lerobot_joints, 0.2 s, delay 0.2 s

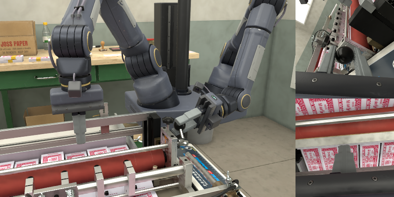R joints 34 21 5 89 -22 61 -20, 421 -471 137, 0 0 -100, 0 -100 0, 0. L joints -32 60 -3 109 134 57 -59, 429 -223 135, 28 -95 -14, -47 -1 -88, 31. Torso joints 484. Camera 1033 -507 427, -90 30 -31, 32 95 -1
{"right_j1.pos": 34.4, "right_j2.pos": 21.3, "right_j3.pos": 5.4, "right_j4.pos": 88.9, "right_j5.pos": -22.2, "right_j6.pos": 61.4, "right_j7.pos": -20.2, "right_grip.pos": 0, "left_j1.pos": -32.2, "left_j2.pos": 60.4, "left_j3.pos": -2.9, "left_j4.pos": 109.1, "left_j5.pos": 134.0, "left_j6.pos": 57.2, "left_j7.pos": -59.1, "left_grip.pos": 28, "t1.pos": 483.6}

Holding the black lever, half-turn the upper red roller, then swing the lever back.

{"right_j1.pos": 33.9, "right_j2.pos": 15.1, "right_j3.pos": 5.8, "right_j4.pos": 87.8, "right_j5.pos": -20.6, "right_j6.pos": 68.5, "right_j7.pos": -22.2, "right_grip.pos": 42, "left_j1.pos": -24.7, "left_j2.pos": 55.7, "left_j3.pos": 5.0, "left_j4.pos": 102.4, "left_j5.pos": 112.6, "left_j6.pos": 40.0, "left_j7.pos": -14.3, "left_grip.pos": 1, "t1.pos": 483.5}
